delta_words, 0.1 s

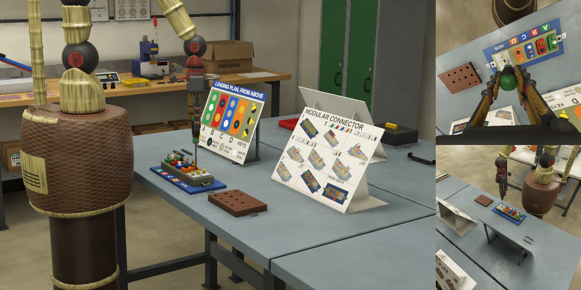R -80 497 2143, 0 100 0, -20 0 98, 31. Base. Camera 725, 0 26 97, 100 0 0

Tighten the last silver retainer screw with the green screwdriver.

R up 1 near 1 ccw 30 close 31
